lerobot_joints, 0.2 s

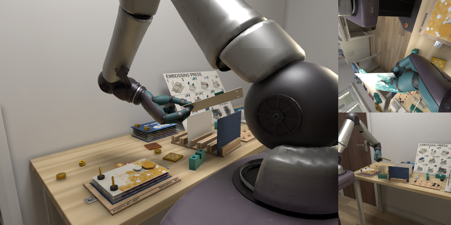R joints -1 43 -5 90 -34 99 -64, 383 -166 184, -54 -84 7, -44 21 -87, 0, tips 15 42 124, 24 53 125, 6 53 125, -10 42 56, -22 42 51. Torso joints 627. Base. Camera -23 296 298, 71 -67 -21, -69 -72 -3
{"j1.pos": -0.9, "j2.pos": 42.9, "j3.pos": -5.4, "j4.pos": 90.0, "j5.pos": -33.5, "j6.pos": 98.7, "j7.pos": -64.2, "grip.pos": 0, "thumb_x.pos": 15.2, "thumb_y.pos": 42.3, "thumb_z.pos": 123.6, "index_x.pos": 23.6, "index_y.pos": 53.5, "index_z.pos": 125.1, "middle_x.pos": 6.2, "middle_y.pos": 53.0, "middle_z.pos": 124.8, "ring_x.pos": -10.4, "ring_y.pos": 42.2, "ring_z.pos": 55.9, "little_x.pos": -22.0, "little_y.pos": 41.7, "little_z.pos": 50.7, "t1.pos": 627.0, "forward.pos": 0.0, "left.pos": 0.0, "turn_left.pos": 0.0}

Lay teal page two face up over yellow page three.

{"j1.pos": -0.8, "j2.pos": 44.0, "j3.pos": -7.2, "j4.pos": 87.0, "j5.pos": -28.1, "j6.pos": 98.8, "j7.pos": -54.9, "grip.pos": 0, "thumb_x.pos": 18.0, "thumb_y.pos": 62.7, "thumb_z.pos": 114.2, "index_x.pos": 21.3, "index_y.pos": 43.7, "index_z.pos": 120.9, "middle_x.pos": 5.5, "middle_y.pos": 42.3, "middle_z.pos": 119.5, "ring_x.pos": -10.6, "ring_y.pos": 42.4, "ring_z.pos": 55.8, "little_x.pos": -21.3, "little_y.pos": 40.8, "little_z.pos": 51.1, "t1.pos": 627.0, "forward.pos": -0.1, "left.pos": -0.2, "turn_left.pos": 0.0}
